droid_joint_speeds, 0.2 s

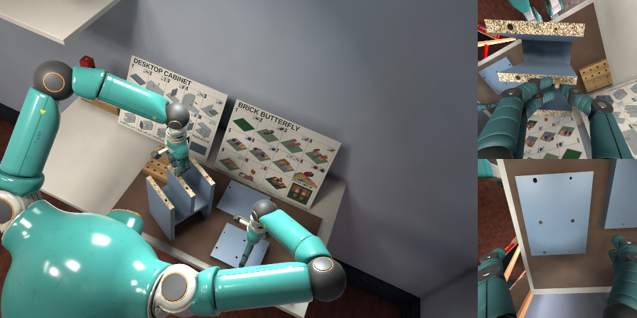R joints 116 90 -123 127 -87 59 -128, 355 -327 100, 0 0 -100, 100 1 0, 126, tips 0 -87 138, 12 86 139, -12 86 139. L joints 145 37 -114 97 -41 65 128, 400 -14 279, -2 -2 -100, 46 89 -2, 9, tips 0 13 145, 12 -15 147, -12 -10 145. Torso joints 469. Base. Camera -193 -351 1284, 58 14 -80, 41 -90 13

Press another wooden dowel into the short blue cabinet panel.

[0.00, 0.00, 0.00, 0.00, 0.00, 0.00, 0.00, 0.00, 0.000, 0.000, 0.000, 0.000, 0.000, 0.000, 0.000, 0.000, 0.000, 0.00, 0.00, 0.00, 0.00, 0.00, 0.00, 0.00, 0.90, 0.000, 0.000, 0.000, 0.000, 0.006, 0.000, 0.000, -0.006, 0.003, 0.000, 0.000, 0.000, 0.00]
